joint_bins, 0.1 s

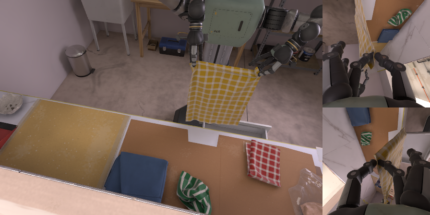R joints 144 47 -103 140 -73 11 8, 454 -149 1342, 52 14 -84, -85 8 -51, 0, tips 0 -8 146, 23 77 145, 0 9 148, -23 86 142. L joints 110 71 -75 135 -67 19 -5, 455 159 1340, 37 -54 -76, 93 22 29, 0, tips 0 4 143, 23 -77 145, 0 -7 149, -23 -78 145. Torso joints 892. Base. Camera 1230 -143 1979, -59 -13 -79, -22 98 1

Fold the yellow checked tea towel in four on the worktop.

124 127 126 128 129 126 127 0 128 128 128 128 128 128 128 128 128 128 128 128 125 129 124 129 130 125 125 0 128 128 128 128 128 128 128 128 128 128 128 128 128 128 128 128
